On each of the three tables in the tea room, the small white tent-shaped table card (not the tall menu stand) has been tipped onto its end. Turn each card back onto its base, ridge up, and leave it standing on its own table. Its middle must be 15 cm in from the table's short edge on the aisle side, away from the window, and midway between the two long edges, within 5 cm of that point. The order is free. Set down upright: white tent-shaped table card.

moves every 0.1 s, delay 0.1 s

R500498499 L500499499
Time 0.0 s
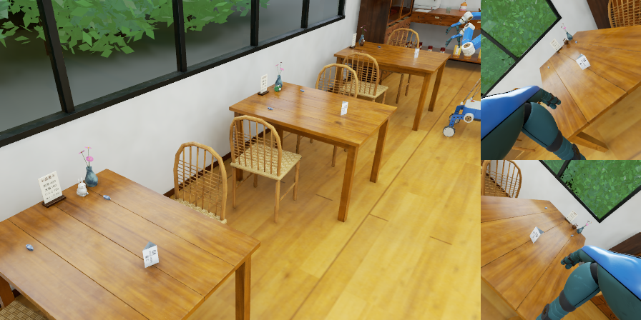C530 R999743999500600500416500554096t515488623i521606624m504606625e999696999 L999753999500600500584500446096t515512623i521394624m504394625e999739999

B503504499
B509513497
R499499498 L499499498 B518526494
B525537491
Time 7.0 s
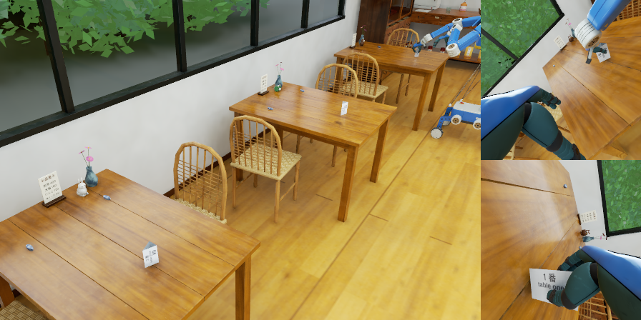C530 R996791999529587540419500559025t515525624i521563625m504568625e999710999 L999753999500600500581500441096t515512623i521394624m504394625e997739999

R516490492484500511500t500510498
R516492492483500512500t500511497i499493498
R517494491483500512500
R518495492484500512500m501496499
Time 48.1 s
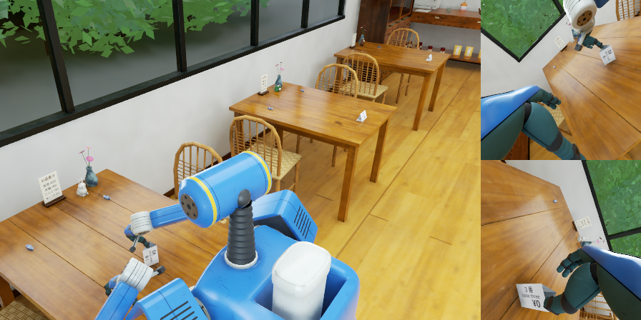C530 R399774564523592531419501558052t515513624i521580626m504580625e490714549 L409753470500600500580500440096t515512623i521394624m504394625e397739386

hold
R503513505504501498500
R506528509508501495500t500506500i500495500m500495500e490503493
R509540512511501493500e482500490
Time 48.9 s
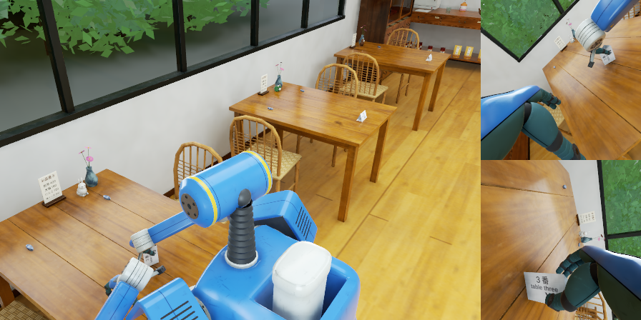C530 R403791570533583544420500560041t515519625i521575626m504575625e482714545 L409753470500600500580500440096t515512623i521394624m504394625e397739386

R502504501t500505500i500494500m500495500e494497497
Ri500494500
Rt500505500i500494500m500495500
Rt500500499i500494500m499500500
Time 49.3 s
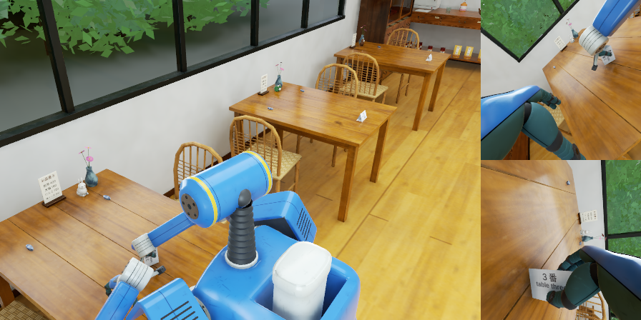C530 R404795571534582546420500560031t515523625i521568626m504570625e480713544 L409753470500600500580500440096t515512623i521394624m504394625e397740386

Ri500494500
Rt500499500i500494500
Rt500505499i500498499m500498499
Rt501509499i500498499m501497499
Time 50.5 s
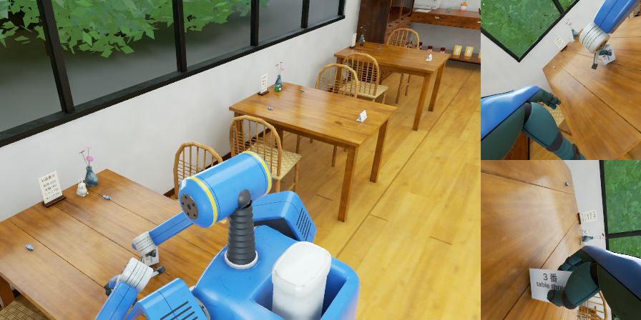C530 R404793570532585543420500560026t515525624i521563626m504568625e482711546 L409753470500600500580500440096t515512623i521394624m504394625e397740386

R516486493484500512500
R517490493484500512500t501510498i500494498
R517492492484500512500t501511498i500493498m500496499
R517494491484500512500
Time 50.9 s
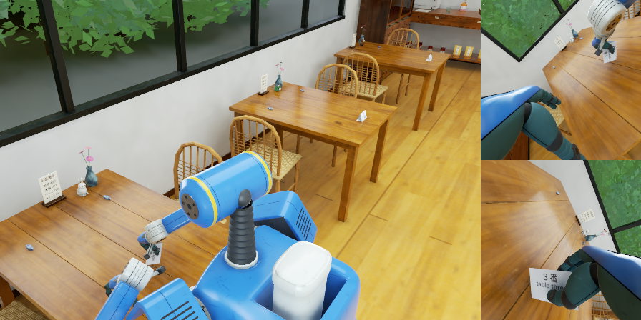C530 R409788567518595525420499560025t515525624i521563625m504568625e496707555 L409753470500600500580500440096t515512623i521394624m504394625e397740386

R517495491484500511500
R518497492483500511500t500512497
R518498491483500512500
R518499491484500512500
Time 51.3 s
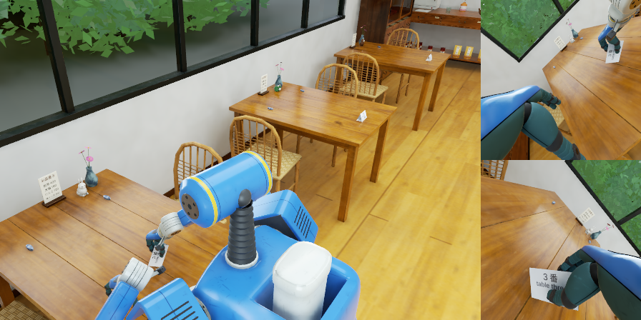C530 R415787563502600503420500560025t516525624i521563625m504568625e511705559 L409753470500600500580500440096t515512623i521394624m504394625e397740386

R518500491484500512500
R518501491483500512500
R517502491483500512500
R517503491484500512500
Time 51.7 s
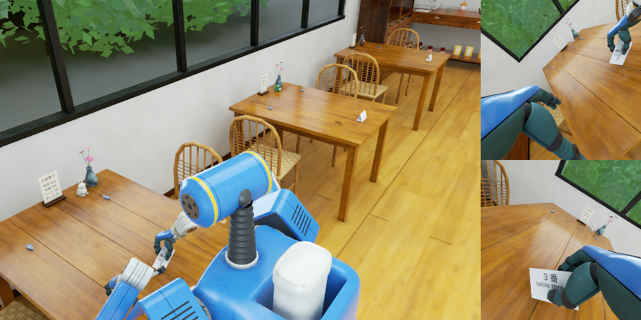C530 R422787559485597481420500560025t515526624i521563625m504568626e524706561 L409753470500600500580500440096t515512623i521394624m504394625e397740386

R517505491484500512500
R517506491484499511500
R516507491484499511500
R515508492484500512500
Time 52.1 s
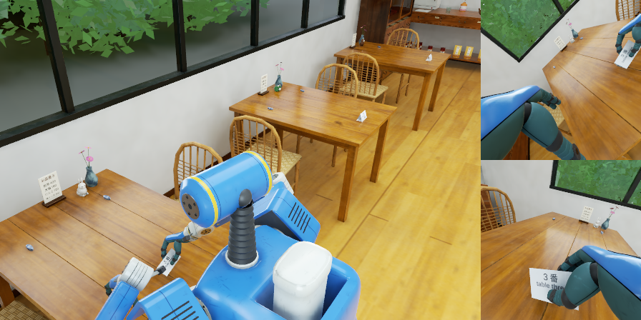C530 R428789554471587460420500560025t515526624i521563625m504568626e534706560 L409753470500600500580500440096t515512623i521394624m504394625e397740386

R514511492484501512500
R513512493484500512500
R511514494485500511500t501511497m500495498
R508515495487500509500
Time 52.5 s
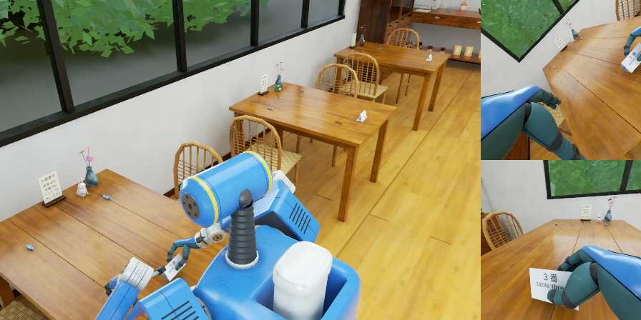C530 R433793551457570443420500560025t515526624i521563625m504568626e533705560 L409753470500600500580500440096t515512623i521394624m504394625e397740386

R505513495491500506500
R503507497
R501501498499500501500
hold
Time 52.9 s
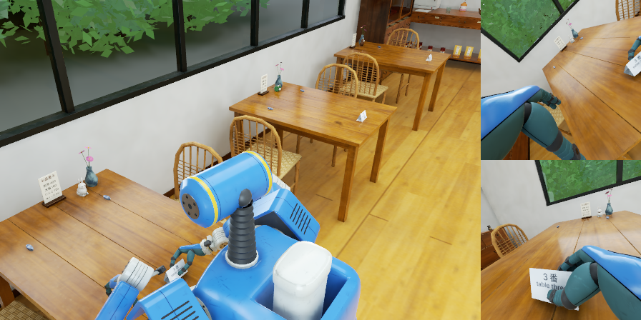C530 R435798550451558435420500560025t515525624i521563625m504568625e530709560 L409753470500600500580500440096t515512623i521394624m504394625e397740386

hold
hold
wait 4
R500502498502500500500
R500507498504500500500
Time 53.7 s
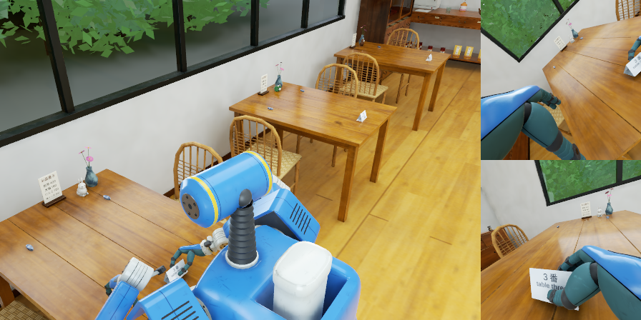C530 R435798549451558435420500560025t515525624i521563625m504568625e530709560 L409753470500600500580500440096t515512623i521394624m504394625e397740386

R500509498504500500500
R500508499503500500500t501508499i500495499m500497499
R500504499t500503500i500498500m500499500
R500502499t500499500i500501500m500501500
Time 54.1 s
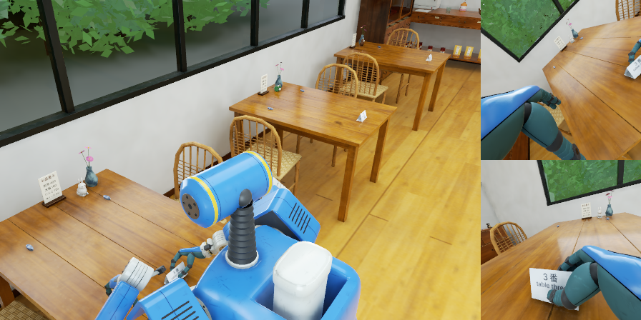C530 R435802549451561437420498560025t516525624i521563625m504568625e530712559 L409753470500600500580500440096t515512623i521394624m504394625e397740386

Rt500497500i500503500m500503500
Rt500495500i500505500m500505500
Rt500487500i500518500m500513500
Rt500491500i500515500m500510500
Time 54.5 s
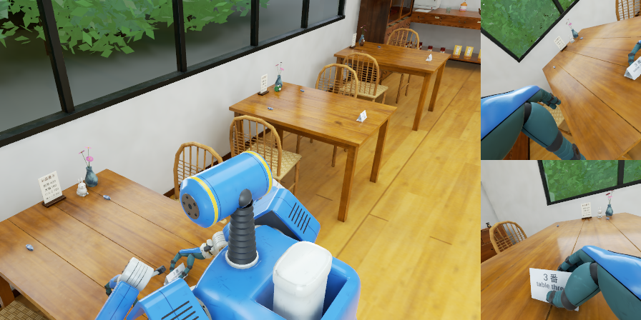C530 R434802549451561437420497560031t515522625i522565626m504571625e530713559 L409753470500600500580500440096t515512623i521394624m504394625e397740386

hold
R501496499
R501487499
R501477499502500499500
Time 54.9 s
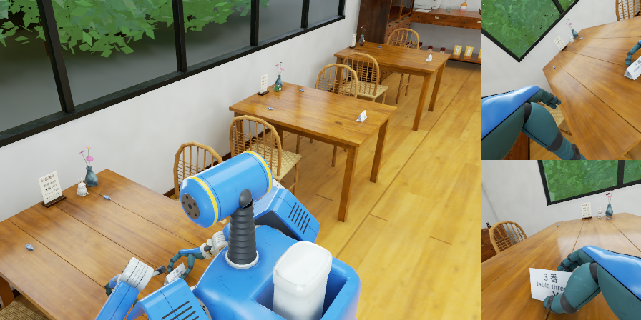C530 R435802549451561437420497560052t515513625i522580626m504580625e530712559 L409753470500600500580500440096t515512623i521394624m504394625e397740386

R502471499506500496500
R503469498510500493500t500494500i500507500m500507500
R503471498512500491500t500482500i499518500m500518500
R504474496512499490500t500478499i499522499m500524500
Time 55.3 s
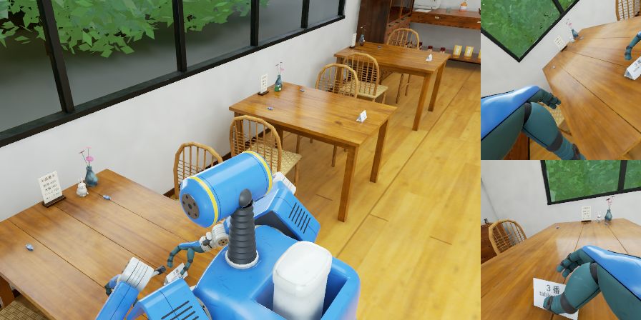C530 R435793550454568442420497560054t515512625i522582626m504582625e536706560 L409753470500600500580500440096t515512623i521394624m504394625e397740386

R506475497512499490500t500480498m500519500
R508474498514500489500t500489498i500508498
R509472500516501489500i500504499
R509472500516501489500
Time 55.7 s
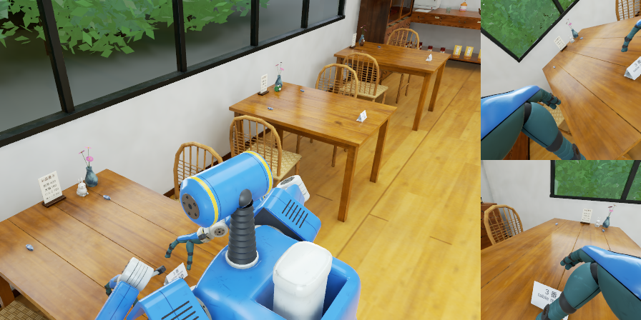C530 R438784549466582455419499559096t515489623i521603625m504605626e549708557 L409753470500600500580500440096t515512623i521394624m504394625e397740386

R511474500516500488500
R513475500515500488500
R515477500515500488500
R516478500515500488500
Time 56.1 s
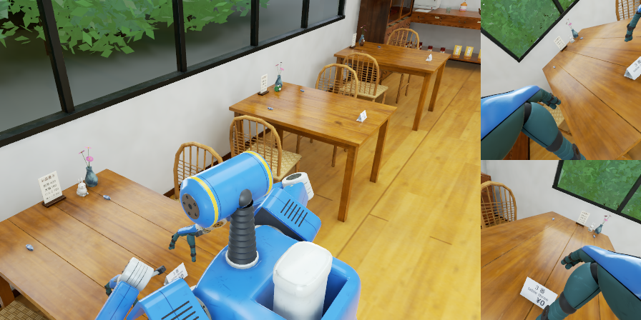C530 R443774551480595475419499559096t515488623i521606624m504606626e551703557 L409753470500600500580500440096t515512623i521394624m504394625e397740386

R517480501516500488500
R518482501516500488500
R515487500511500491500
hold
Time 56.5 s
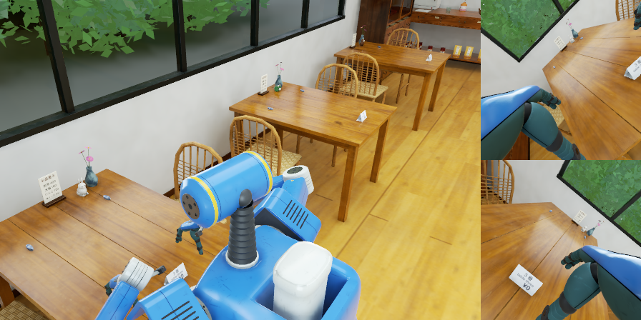C530 R450767552496600495420500559096t515488623i521606624m504606626e551697558 L409753470500600500580500440096t515512623i521394624m504394625e397740386

hold
R500499499500500500500
hold
hold
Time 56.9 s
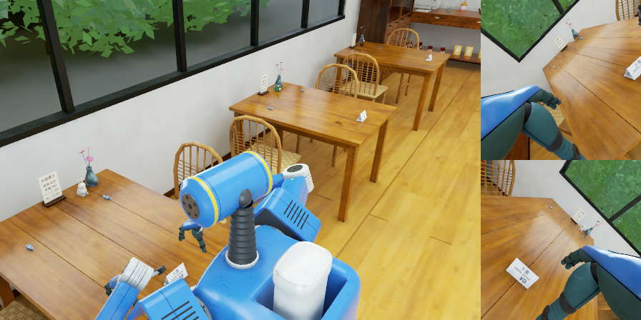C530 R452766552500600500420500559096t515488623i521606624m504606626e551695558 L409753470500600500580500440096t515512623i521394624m504394625e397740386

hold
hold
hold
hold
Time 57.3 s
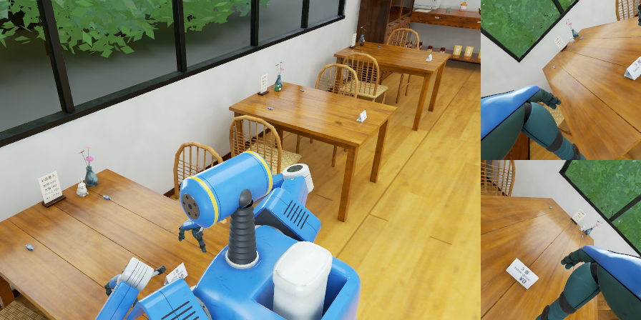C530 R452766552500600500420500559096t515488623i521606624m504606626e551695558 L409753470500600500580500440096t515512623i521394624m504394625e397740386

hold
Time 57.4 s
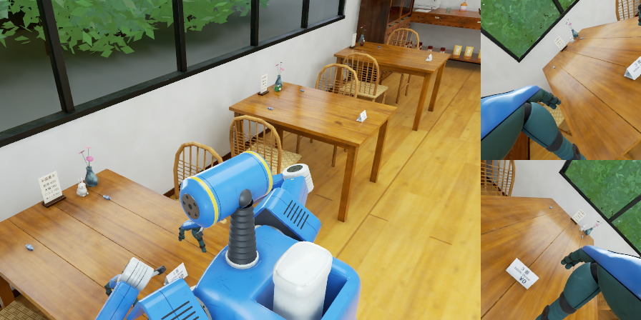C530 R452766552500600500420500559096t515488623i521606624m504606626e551695558 L409753470500600500580500440096t515512623i521394624m504394625e397740386

hold
hold
hold
hold
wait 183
done
